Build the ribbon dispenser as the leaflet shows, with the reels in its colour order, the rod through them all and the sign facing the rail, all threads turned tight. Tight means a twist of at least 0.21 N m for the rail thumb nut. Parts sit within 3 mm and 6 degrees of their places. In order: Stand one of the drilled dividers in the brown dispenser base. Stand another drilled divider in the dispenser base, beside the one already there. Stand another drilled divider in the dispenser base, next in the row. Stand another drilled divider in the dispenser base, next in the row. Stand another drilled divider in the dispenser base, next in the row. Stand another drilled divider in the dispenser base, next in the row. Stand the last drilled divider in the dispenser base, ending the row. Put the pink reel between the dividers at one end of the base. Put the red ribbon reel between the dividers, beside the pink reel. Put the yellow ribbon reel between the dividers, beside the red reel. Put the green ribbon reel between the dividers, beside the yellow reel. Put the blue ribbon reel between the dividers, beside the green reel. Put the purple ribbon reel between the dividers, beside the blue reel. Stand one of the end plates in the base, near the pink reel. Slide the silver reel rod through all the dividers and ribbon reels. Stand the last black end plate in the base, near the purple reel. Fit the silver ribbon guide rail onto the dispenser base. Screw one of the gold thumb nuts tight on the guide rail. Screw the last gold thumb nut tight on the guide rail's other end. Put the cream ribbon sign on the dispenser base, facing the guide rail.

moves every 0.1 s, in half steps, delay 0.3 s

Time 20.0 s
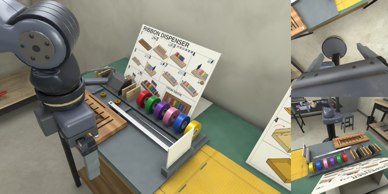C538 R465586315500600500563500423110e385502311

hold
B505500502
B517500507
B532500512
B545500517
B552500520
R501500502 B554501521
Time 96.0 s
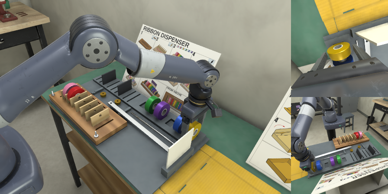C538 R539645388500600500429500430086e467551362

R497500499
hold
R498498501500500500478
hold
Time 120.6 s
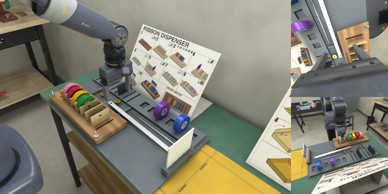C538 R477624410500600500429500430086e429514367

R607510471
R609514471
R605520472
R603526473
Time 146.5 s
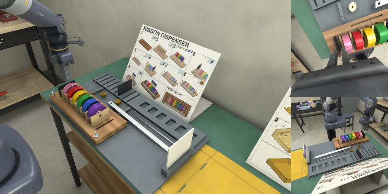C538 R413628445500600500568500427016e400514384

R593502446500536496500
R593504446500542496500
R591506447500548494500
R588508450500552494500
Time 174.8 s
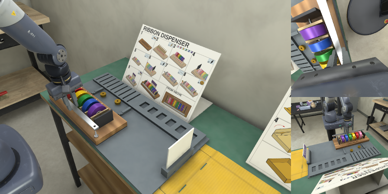C538 R427640409507599507429510430017e406507369

hold
hold
R499504498
R499510498502500499500
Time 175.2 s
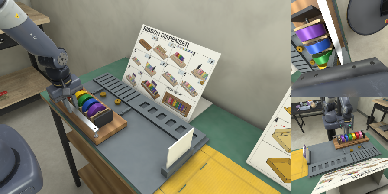C538 R427641409507599507429510430017e406508370

R499514498
R500514500
R500516500
R499520498
R499516498
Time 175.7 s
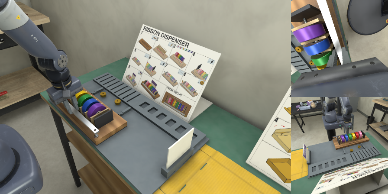C538 R427644409508599508429511430017e408509373

R499510498
hold
hold
hold
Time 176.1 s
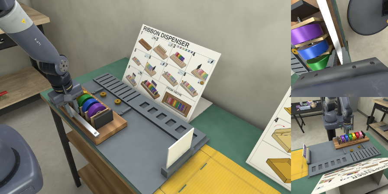C538 R427648409508599508429511430017e409511376

hold
hold
R502500499
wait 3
R501500497500500500510
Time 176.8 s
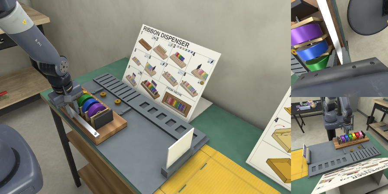C538 R427648409507599508429511430017e409512376

R501500497500500500505
hold
hold
hold
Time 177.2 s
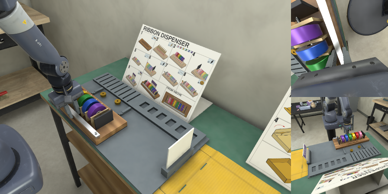C538 R427648409507599508429511430027e409512376

hold
R499486498
R497460497
R499434498500496500500
R505418507500486500500
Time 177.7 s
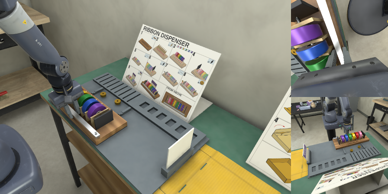C538 R427648409508599508429511430022e409511375

R516424531498466501512
R531446561496440500500
R541472577493420498500
R540492575493408498500
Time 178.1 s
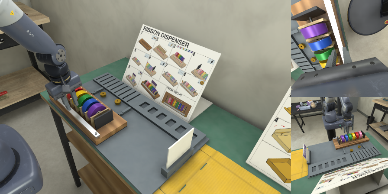C538 R427633411507599509435511425022e403505363

R537506565494400500500
R532512558494396500500
R532516557493398498500
R532522557495398498500
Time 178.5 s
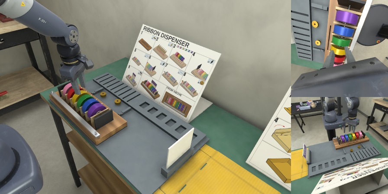C538 R435628427503600507492507401034e409509372

R534534562495402498500
R537548565496412500500
R532556557496428500500
R518554532497454499500
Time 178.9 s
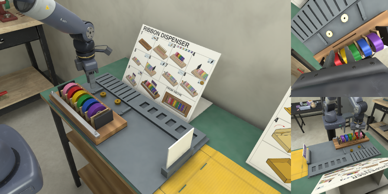C538 R442632440500600502564502423034e415518385

R507542512499476498500
R503526503
R502512499502498499500
R501506497
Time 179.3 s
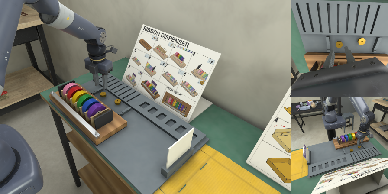C538 R447644450500600499591499459034e420529395

R499504496
hold
hold
hold
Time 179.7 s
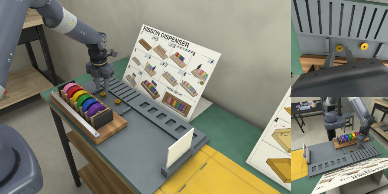C538 R448647451501600499592499461034e421530396

hold
R501512497
R501526497
R499530498
R499522498
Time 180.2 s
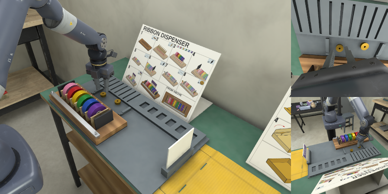C538 R448648451501600499592499461034e421531397

R499516496
R499510496
hold
hold
